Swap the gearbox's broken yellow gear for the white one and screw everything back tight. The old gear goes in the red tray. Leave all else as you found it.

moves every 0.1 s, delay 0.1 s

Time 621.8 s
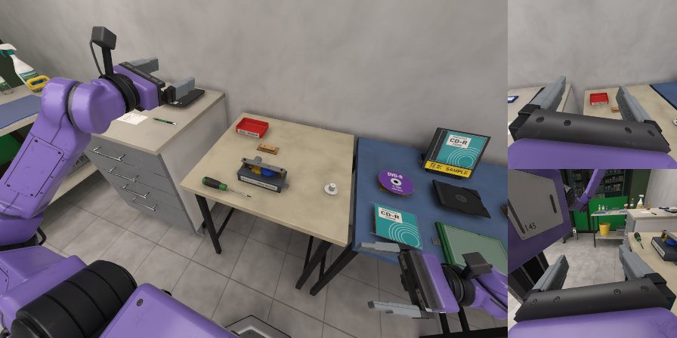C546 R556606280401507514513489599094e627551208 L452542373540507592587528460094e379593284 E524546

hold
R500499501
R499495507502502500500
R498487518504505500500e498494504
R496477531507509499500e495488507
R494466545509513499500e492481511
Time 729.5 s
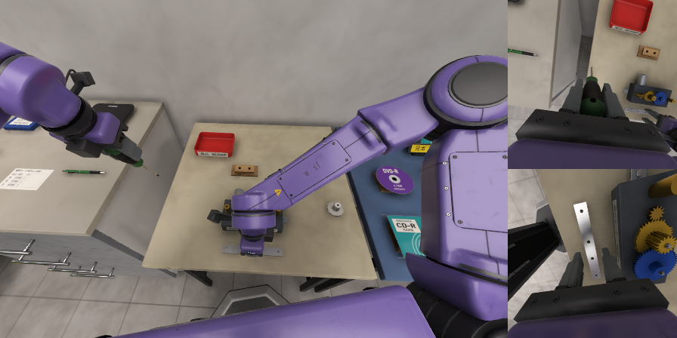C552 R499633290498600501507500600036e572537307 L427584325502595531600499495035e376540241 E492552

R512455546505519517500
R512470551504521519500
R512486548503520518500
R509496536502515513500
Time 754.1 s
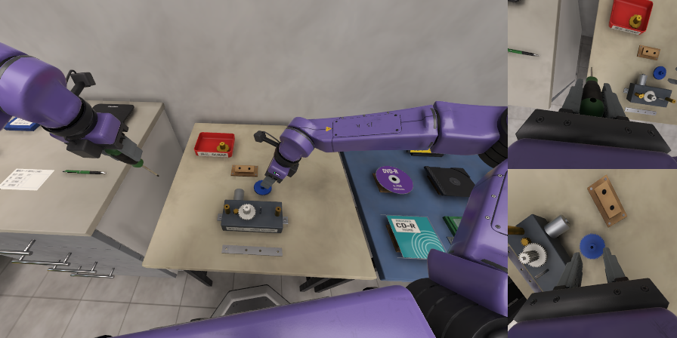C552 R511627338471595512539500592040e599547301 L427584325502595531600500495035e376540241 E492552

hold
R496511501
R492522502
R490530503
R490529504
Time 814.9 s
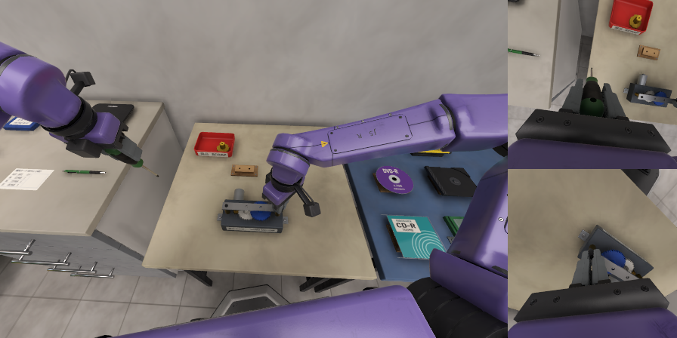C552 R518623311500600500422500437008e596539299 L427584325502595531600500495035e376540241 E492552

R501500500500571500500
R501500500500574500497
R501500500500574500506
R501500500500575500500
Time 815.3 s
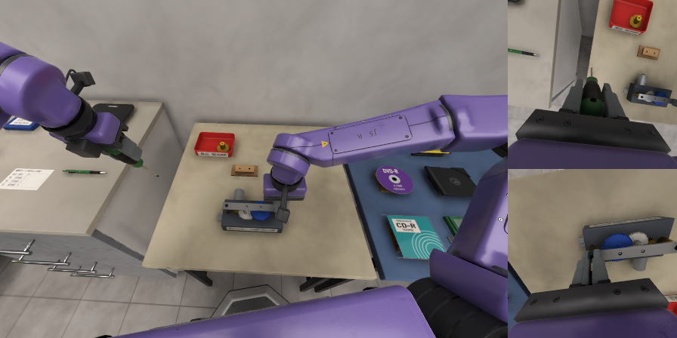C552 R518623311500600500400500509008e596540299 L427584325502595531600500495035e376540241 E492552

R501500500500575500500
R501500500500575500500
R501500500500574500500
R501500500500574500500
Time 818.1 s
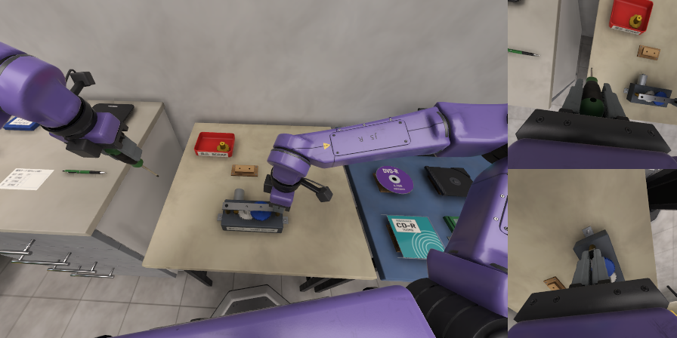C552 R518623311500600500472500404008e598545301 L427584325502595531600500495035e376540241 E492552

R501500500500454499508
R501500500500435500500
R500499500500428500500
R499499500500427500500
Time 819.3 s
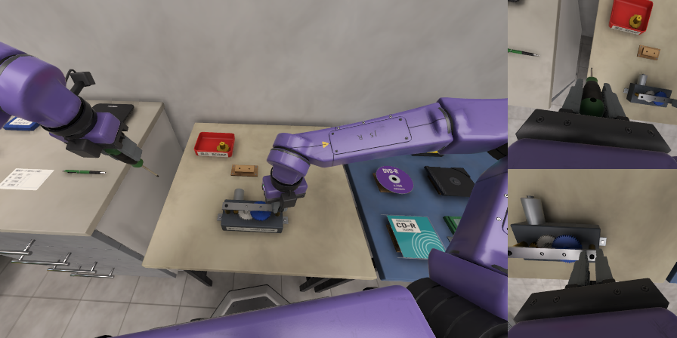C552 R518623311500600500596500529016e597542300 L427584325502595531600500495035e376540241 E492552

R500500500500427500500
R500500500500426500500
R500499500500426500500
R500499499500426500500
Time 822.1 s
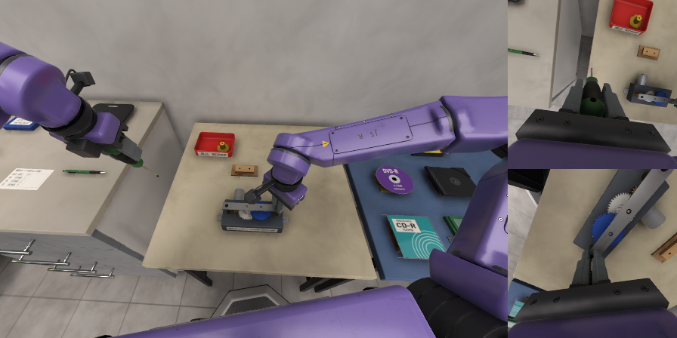C552 R518623311500600500440500580008e596540299 L427584325502595531600500495035e376540241 E492552

R501501500500573500500
R501501500500573500500
R501501500500573500500
R501501500500574500500
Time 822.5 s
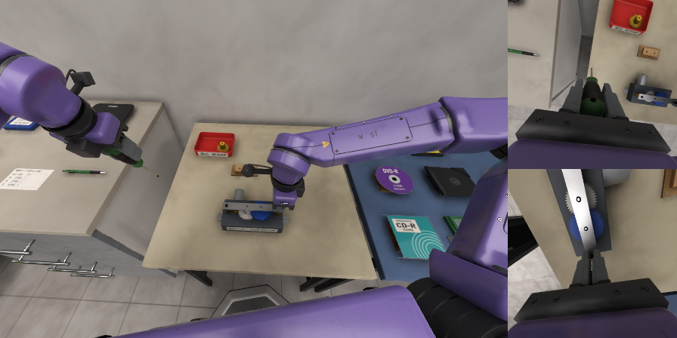C552 R518623311499600500517500598008e597541300 L427584325502595531600500495035e376540241 E492552

R501501500500574500500
R501501499500574500500
R501501499499574500500
R501501499499574500500
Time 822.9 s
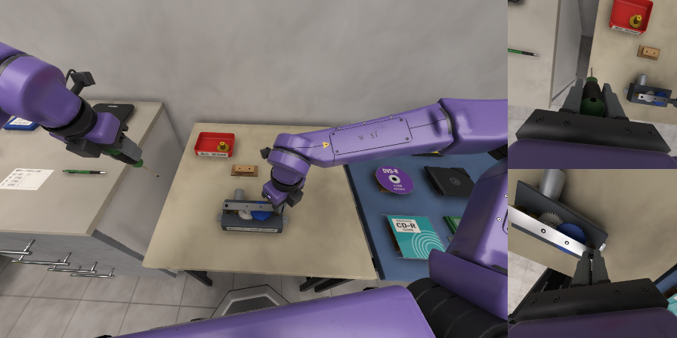C552 R518623311500600501584500554008e597542300 L427584325502595531600500495035e376540241 E492552

R501501499499574500500
R501501499500574499500
R501501499500574499500
R501501499500573499500e499500501
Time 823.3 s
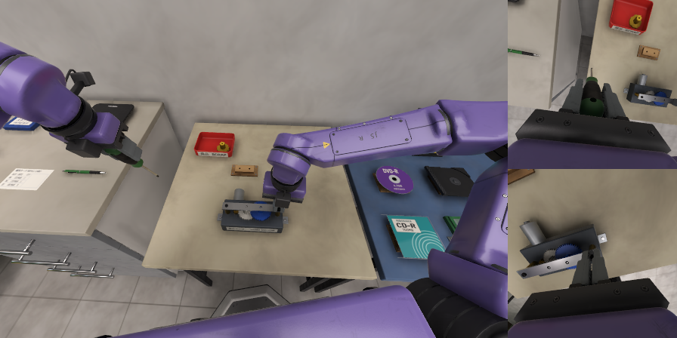C552 R518623311500600500597500474008e597543300 L427584325502595531600500495035e376540241 E492552

R501501499500573500500
R501501499500574500500
R501501499500574500500
R501501499499574500500
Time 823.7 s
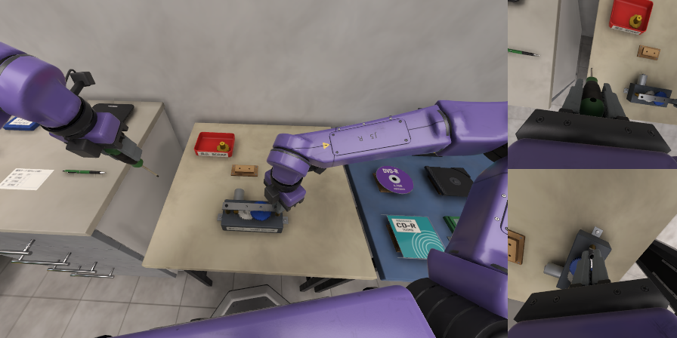C552 R518623311500600501546501411008e597544300 L427584325502595531600500495035e376540241 E492552

R501501499499570500500
R501501500499551500500
hold
R501501500500511500500
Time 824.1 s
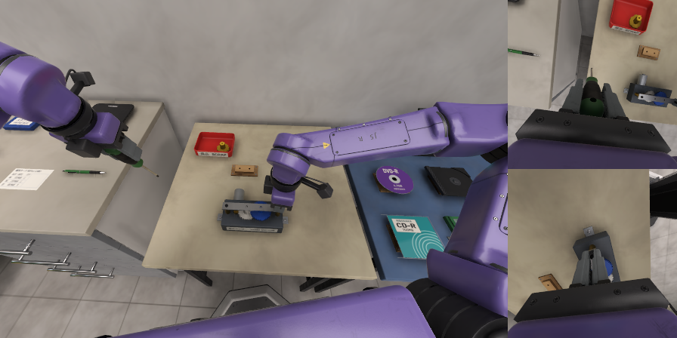C552 R518623311500600500477500403008e598545301 L427584325502595531600500495035e376540241 E492552

hold
hold
hold
hold
R501500500500476500508
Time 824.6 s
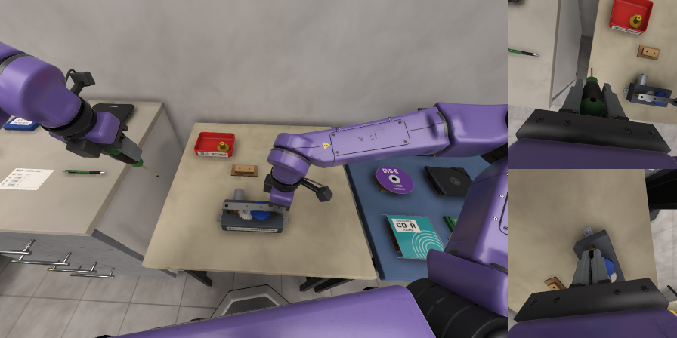C552 R518623311500600500472500404008e598545301 L427584325502595531600500495035e376540241 E492552

R501500500500453500500
R500500500500434500500
R500500500500428500500
R499500500500427500500
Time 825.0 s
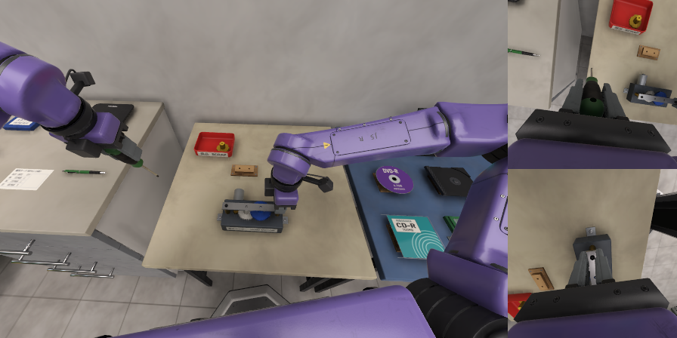C552 R518623311500600500510500401016e598545301 L427584325502595531600500495035e376540241 E492552

R500500500500426500500
R500500500501426500500
R500499500501426500500
R500499499500427500500
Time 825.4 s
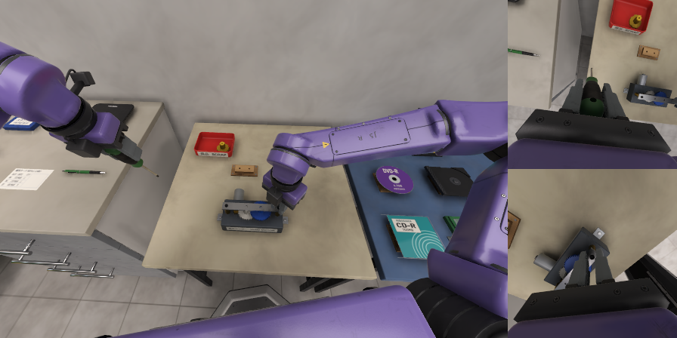C552 R518623311500600500580500440016e597543300 L427584325502595531600500495035e376540241 E492552

R500499499500427500500
R500500500500426500500
R500500500500426500500
R500500500500426500500
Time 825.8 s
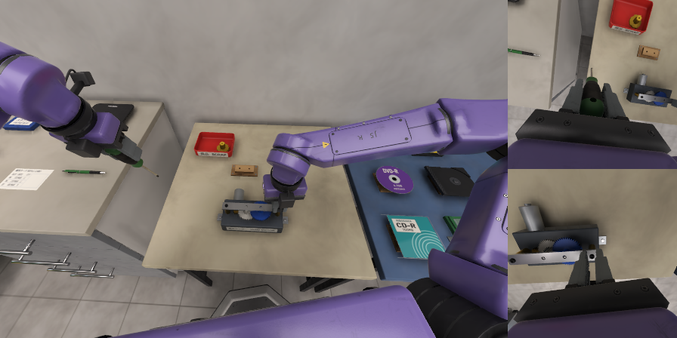C552 R518623311500600500596500528016e597542300 L427584325502595531600500495035e376540241 E492552

R500500500500426500500
R500500500500426500500
R500500500500426500500
R500500500500427500500
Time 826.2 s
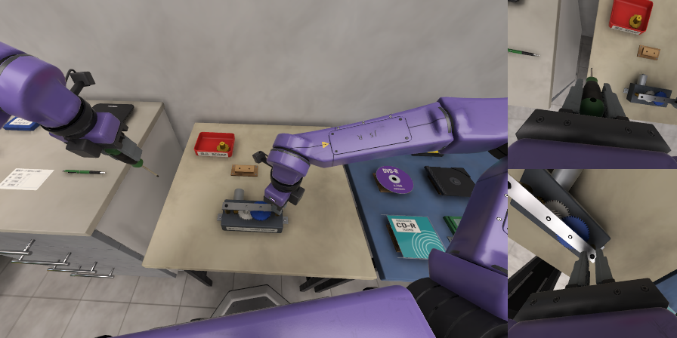C552 R518623311500600500553500585016e596541300 L427584325502595531600500495035e376540241 E492552

R500499500500427500500
R500499500500427500500
R500499500500426500500
R500500500500426500500
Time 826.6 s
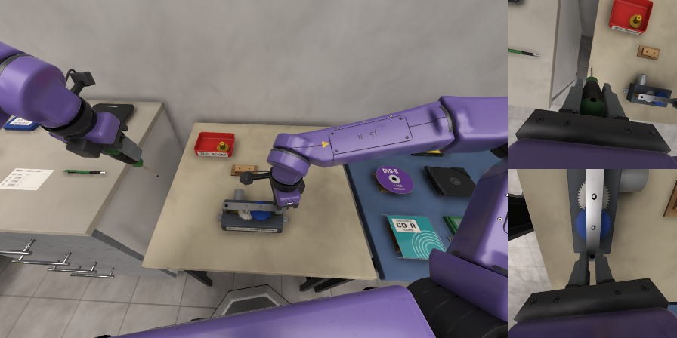C552 R518623311500600500464500593016e596540299 L427584325502595531600500495035e376540241 E492552

R500500500500426500500
R500500499499426500500
R501500499499426500500
R501500500500426500500
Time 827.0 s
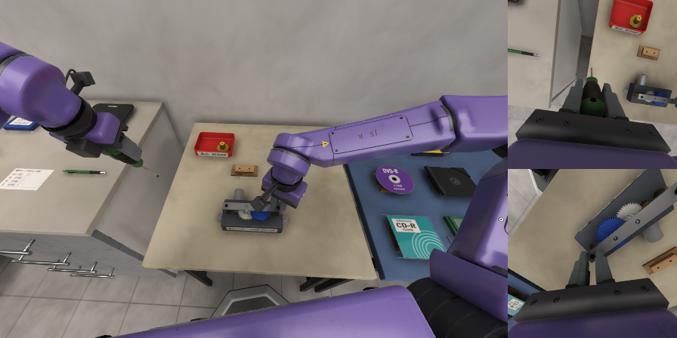C552 R518623311500600500411500546016e596540299 L427584325502595531600500495035e376540241 E492552

R501500500500426500500
R500500500500426500500
R500500500500430500500
R500500500500450500500
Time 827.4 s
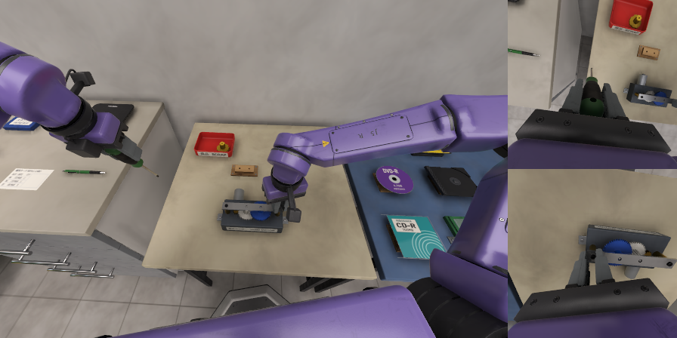C552 R518623311500600500406500465016e596540299 L427584325502595531600500495035e376540241 E492552

R500500500500476500492
R500500500500512500500
R500500500500542500500
R500500500500562500497
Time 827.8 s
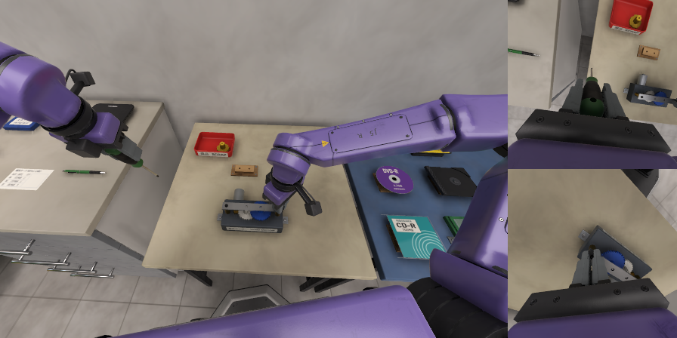C552 R518623311500600500426500433008e596539299 L427584325502595531600500495035e376540241 E492552

R500500500500571500500
R500500500500573500500
R501500500500574500500
R501500500500574500500
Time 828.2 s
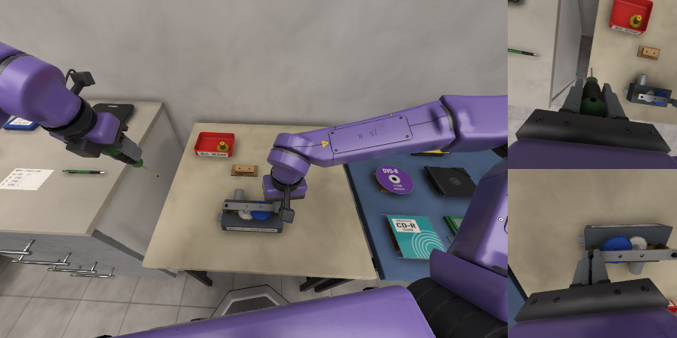C552 R518623311500600500400500499007e596540299 L427584325502595531600500495035e376540241 E492552

R501500500500574500500
R501500500500574500500
R501500500500574500500
R501500500500574500500
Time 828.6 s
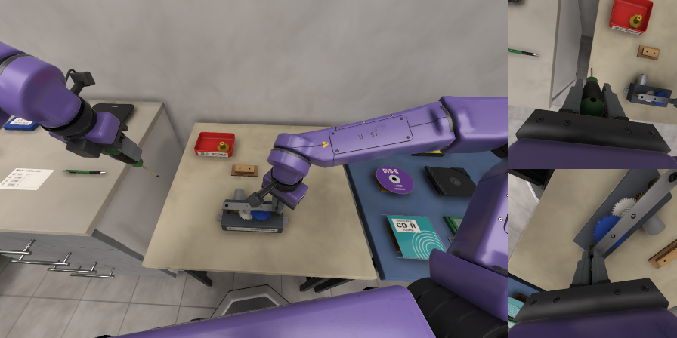C552 R518623311499600500431500573007e597541299 L427584325502595531600500495035e376540241 E492552

R501500500500574499500
R501500500500573499500
R502500500500573500500
R502500500500574500500
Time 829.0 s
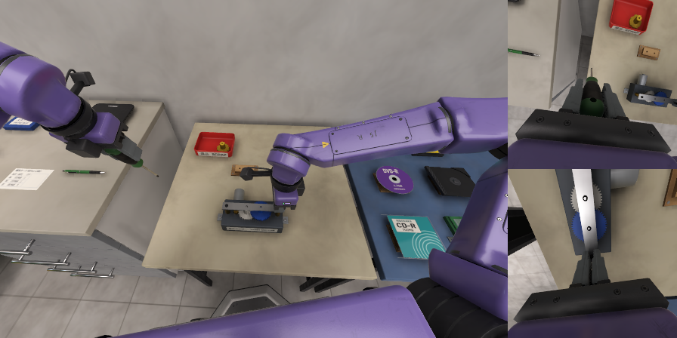C552 R518623311500600500507500600007e597541300 L427584325502595531600500495035e376540241 E492552

R502500499500574500500e500500500
R501500499500574500500
R501500499500574500500
R501500499500574500500
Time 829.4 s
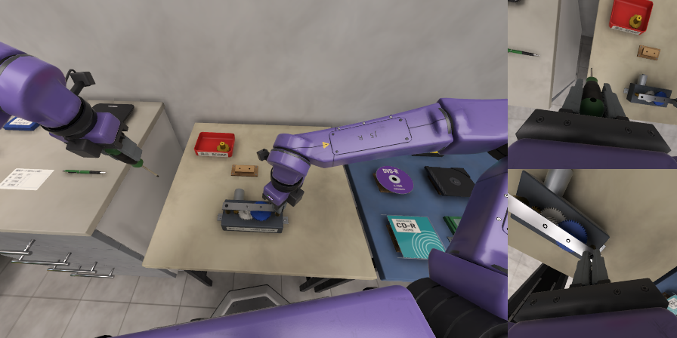C552 R518623311500600501578500562007e597542300 L427584325502595531600500495035e376540241 E492552

R501500499499574500500
R501500499499574500500
R501500499499573500500
R501500499500573500500
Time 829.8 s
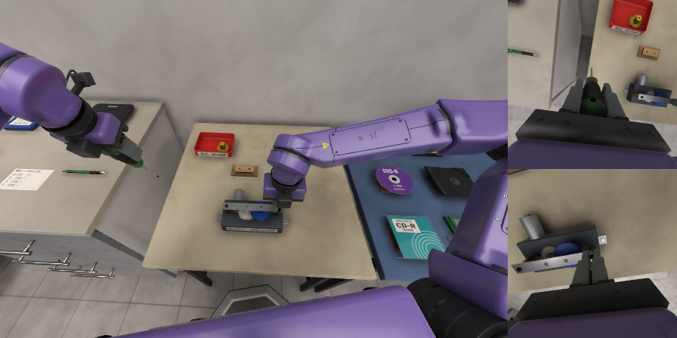C552 R518623311500600500599500484007e597543300 L427584325502595531600500495035e376540241 E492552

R501501499500574499500
R501501499500574499500
R500501499499574500500
R500501499499574500500
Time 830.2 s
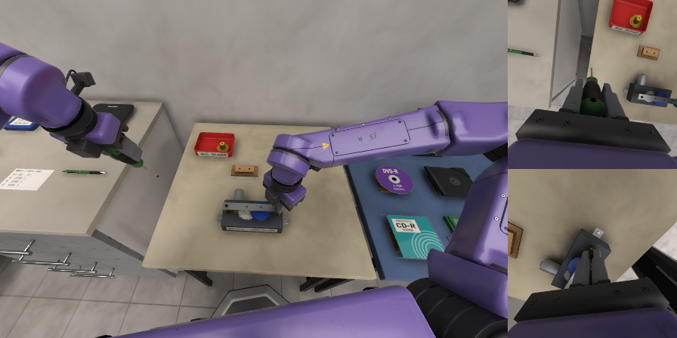C552 R518623311500600501555500417007e597544301 L427584325502595531600500495035e376540241 E492552

R500501499500570500500
R500501499500551500500
hold
hold
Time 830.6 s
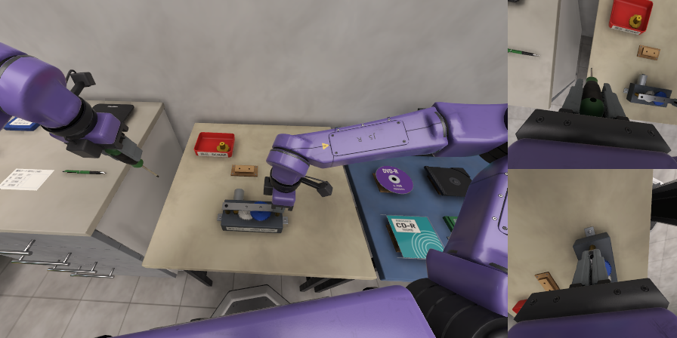C552 R518623311500600500477500403007e598545301 L427584325502595531600500495035e376540241 E492552

hold
hold
hold
R500500500500500500512
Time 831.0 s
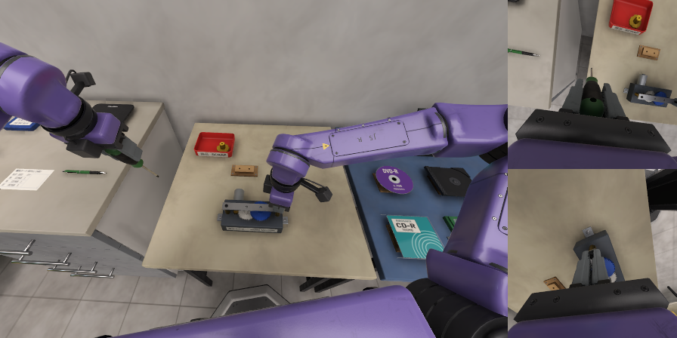C552 R518623311500600500472500404007e598545301 L427584325502595531600500495035e376540241 E492552

hold
R500500500
hold
R500497500 L506499499499492498500
R500491500 L517498496497479494500
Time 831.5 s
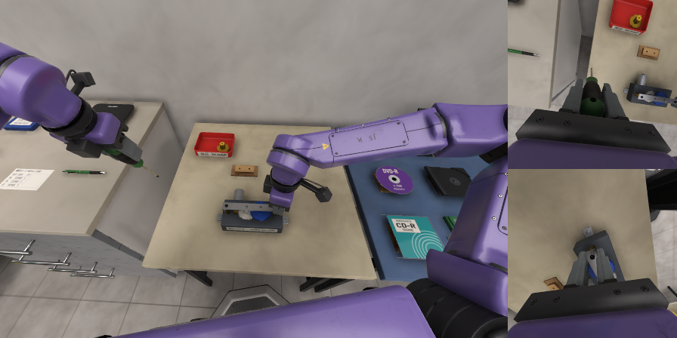C552 R518623311500600500472500404019e598545301 L427584325502595531600500495035e376540241 E492552

R506484502501494500500 L531496493494462489500
R517479506502483500500 L542494491492449486500
R530479511504469500500 L549494489491440485500
R541484515506458499500 L552494487491436485500
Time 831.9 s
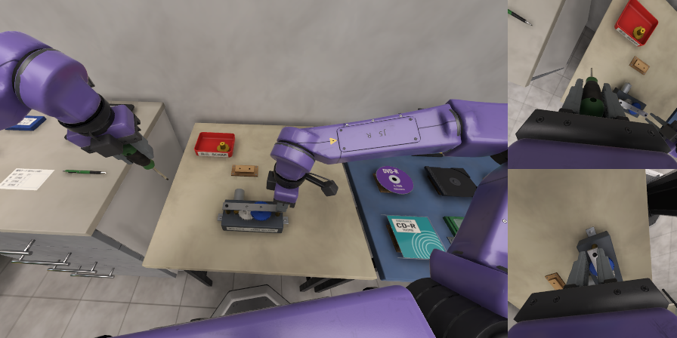C552 R522618313500600502487502401019e603544297 L439582323501597524589488545035e382533247 E492552

R548488517508451497500 L552495487491434486500
R551491518509447496500 L552495486491433487500
R551492519509446494500 L552495486491433489500
R552492519509445493500 L553496486490432491500
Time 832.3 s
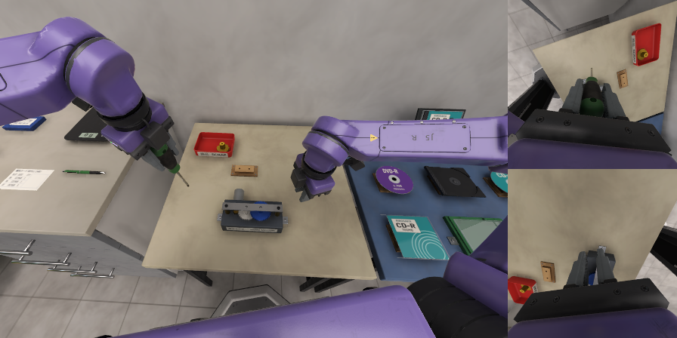C552 R535614318499599510535510407019e613546288 L454581319501599516541485590035e389528254 E492552

R552493520509445491500 L554496486491432492500
R552493520509446490500 L554496486491432494500
R552493520510446489500 L549500487492439496500
R551492519510447488500 L539508490493450497500
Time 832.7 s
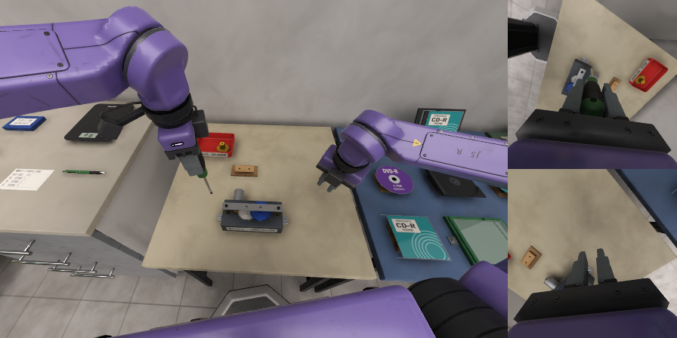C552 R552612324499598520583512445019e625556274 L471580315500600506467494594035e401522261 E492552

R547493517509451487500 L526512493495466498500
R540494515508459488500 L514509497497481499500
R529496511506470490500
L500501500
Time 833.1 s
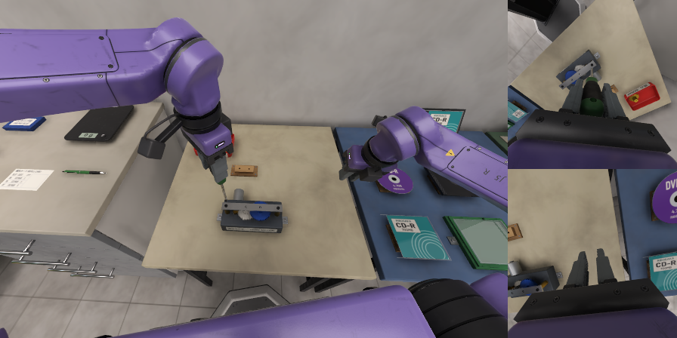C552 R567610330498596529600504496019e631574263 L480583312501600500434500576035e409520266 E492552

R508499503
hold
hold
hold
L499501499500498500500
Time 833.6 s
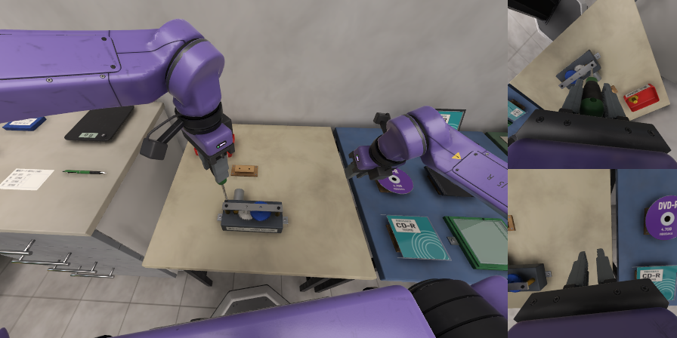C552 R570609331498595530600500506019e632579261 L480583312501600500434500575035e409520267 E492552

L499503499500497501500
L499505498500495501500
L499506499499495501500
L499507499
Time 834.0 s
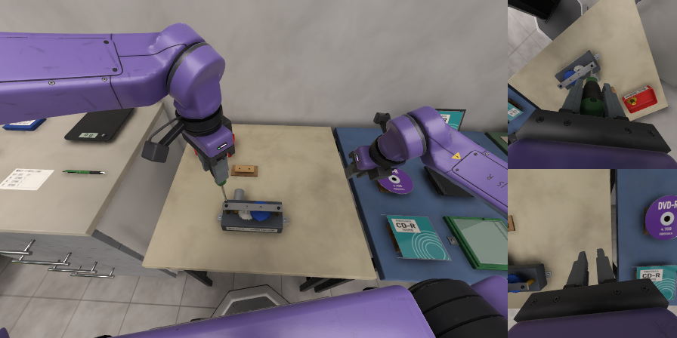C552 R570609331499595530600500506019e632579261 L479584312500600500431500572035e409520267 E492552

L499507499
L499508499
L500507499
L500507500
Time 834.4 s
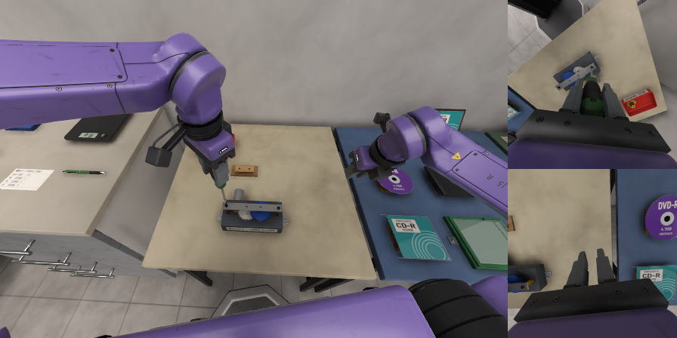C552 R570609331499595530600500506019e631579261 L479587312500600499429500571035e409521267 E492552

L500506500
hold
hold
hold
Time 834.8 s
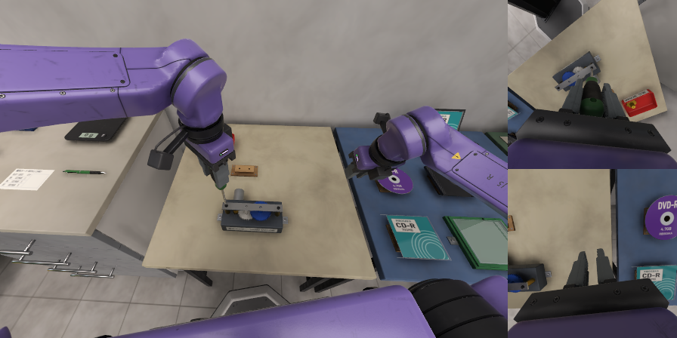C552 R570609331499595531600500506019e631579261 L479588312500600500429500571035e409521268 E492552

hold
L499504501499520501500
L499504502500540501500
L499504503500557500500
L499504503500563500500
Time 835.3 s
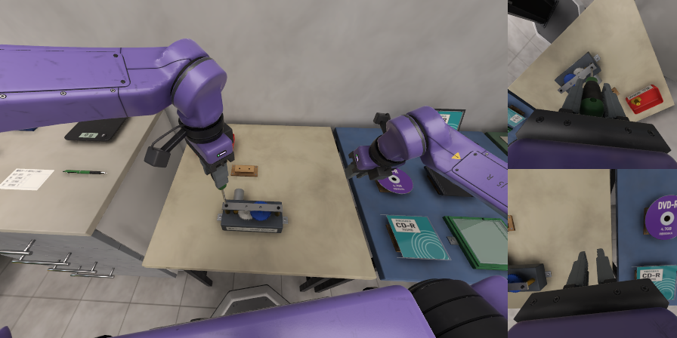C552 R570609331498595531600500506019e631579261 L479588312499600500442500581035e409522268 E492552

L499504504499565500500
L500504504499565500500
L501504503500565500500
L501504503500565500500
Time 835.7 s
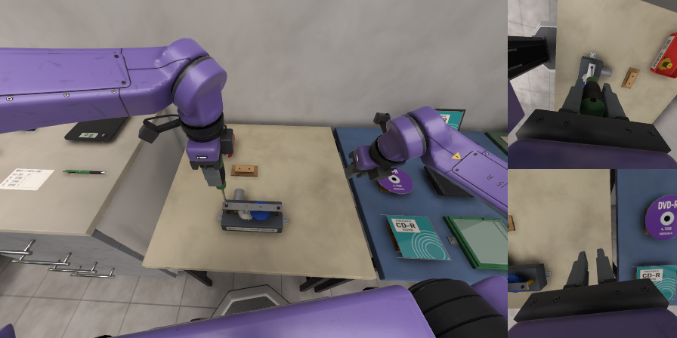C552 R570609331499595531600500506019e631579261 L479588313499600500509500600035e408524270 E492552

L501504502500565500500
L502503502500566500500
L502503502500566500500
L503503501500566500500
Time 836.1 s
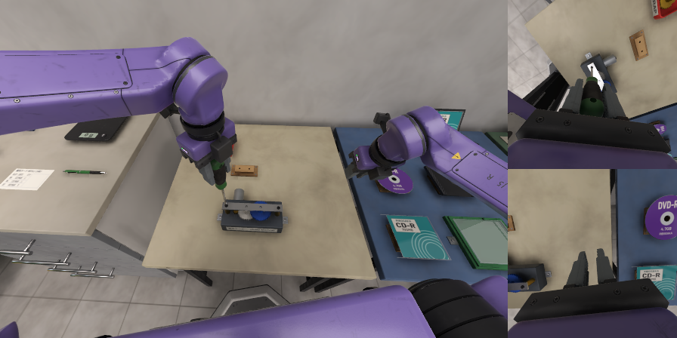C552 R570609331498595531600500506019e631579261 L480588314500600501572500569035e407526272 E492552

L503503501500565500500
L503503500500565500500
L503503500500565500500
L502503499500565500500
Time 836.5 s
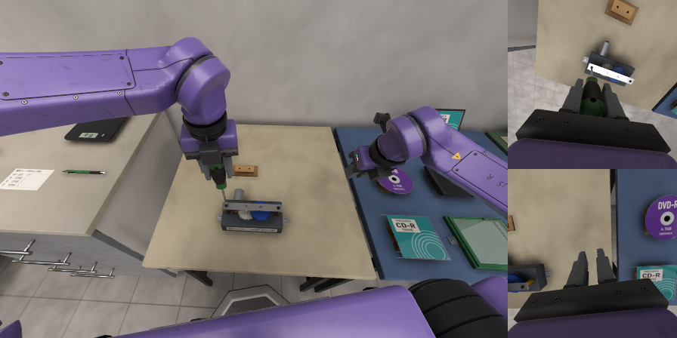C552 R570609331498595531600500506019e631579261 L481588314500600501600500494035e407528274 E492552

L502503498500566499500
L502503498500566499500
L502503498500566500500
L499500501500484500500
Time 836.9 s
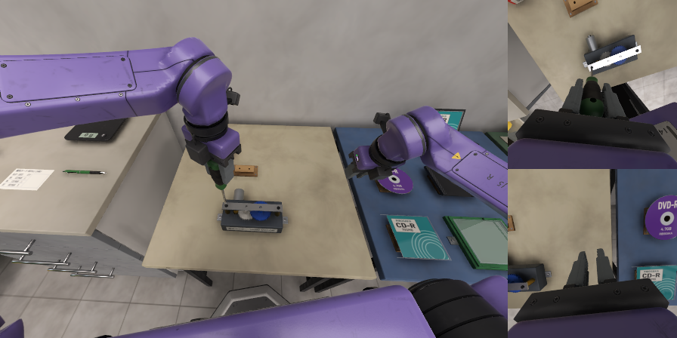C552 R570609331499595531600500506019e631579261 L481588314501600501572500430035e407529275 E492552

hold
hold
hold
L500500500500492500500
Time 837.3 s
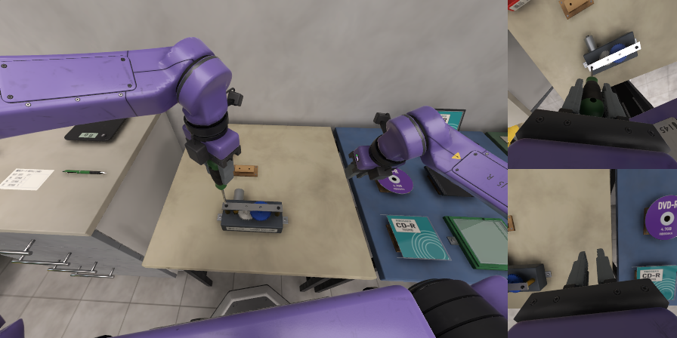C552 R570609331498595530600500506019e631579261 L481588314501600501584500445035e407529274 E492552

L500500500500499500500
L500500500500510500500
L500501499500521500500
L501501499500531500500
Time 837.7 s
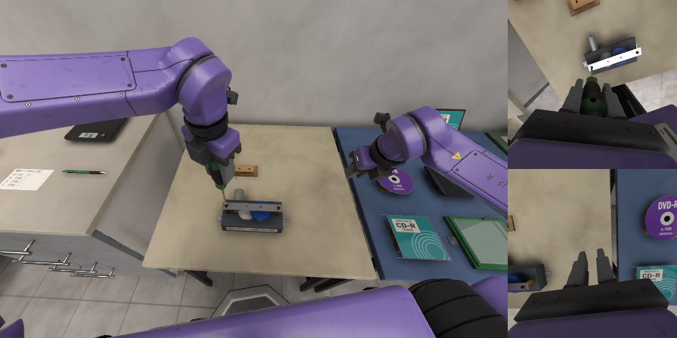C552 R570609331499595530600500506019e631579261 L481588314500600501584500446035e407529274 E492552

L501501498500535500500
L501502498500537500500
L501502498500538500500
L500503498500538500500
